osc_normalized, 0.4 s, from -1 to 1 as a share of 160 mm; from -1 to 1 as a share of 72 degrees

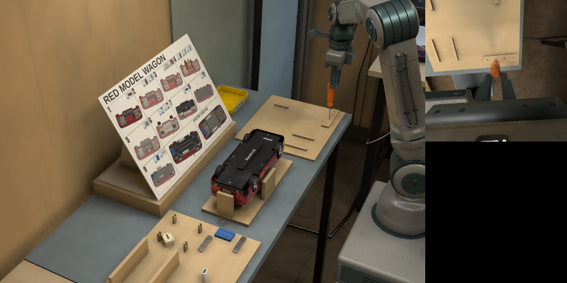R 366 -286 149, 1 -1 -100, 2 -100 1, 17. Camera -48 1219 983, 40 -72 -57, -88 -48 -2

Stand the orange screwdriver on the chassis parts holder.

[0.034, 0.000, -0.002, 0.000, 0.035, -0.001, 0.76]
